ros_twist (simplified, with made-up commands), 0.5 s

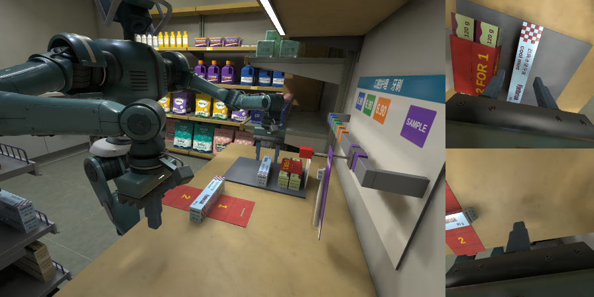R 456 -345 89, -1 1 -100, 13 -99 -1, 0. L 555 130 79, 1 0 -100, -99 -16 -1, 56. Base. Camera 720 -580 372, -42 84 -34, 89 46 4

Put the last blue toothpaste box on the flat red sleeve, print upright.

right_twist: {linear: {x: 0.000, y: 0.000, z: 0.000}, angular: {x: 0.00, y: 0.00, z: 0.00}}
right_gripper: {position: 0.003}
left_twist: {linear: {x: -0.001, y: 0.007, z: -0.066}, angular: {x: -0.01, y: 0.00, z: 0.01}}
left_gripper: {position: 0.056}
cmd_vel: {linear: {x: 0.000, y: 0.000}, angular: {z: 0.000}}
